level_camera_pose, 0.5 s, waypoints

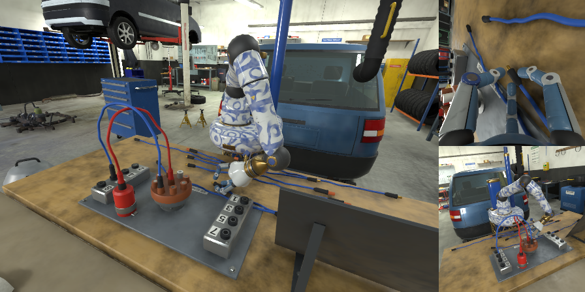R 13 411 613, -63 64 44, 52 77 -38, 26, tips 0 -22 146, 18 10 146, -18 10 146. Base. Camera 432, 1 39 92, 100 -3 0
R503603403437564544552577462026t500500500i500500500m500500500 B500500500

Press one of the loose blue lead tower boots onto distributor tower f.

R503604404437564544552577462016t500505500i497499501m503499501
